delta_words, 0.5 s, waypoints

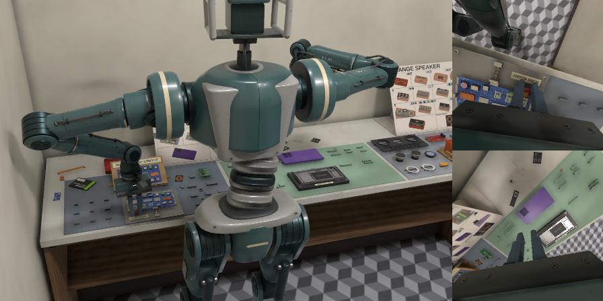R 264 712 1671, -1 100 1, 97 1 -24, 15. L -286 930 1286, 4 100 -8, -94 1 -35, 15. Base. Camera 953, 0 48 88, 100 -1 0

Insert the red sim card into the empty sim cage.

R right 0 L left 1 away 2 cw 4 close 2 B500500500
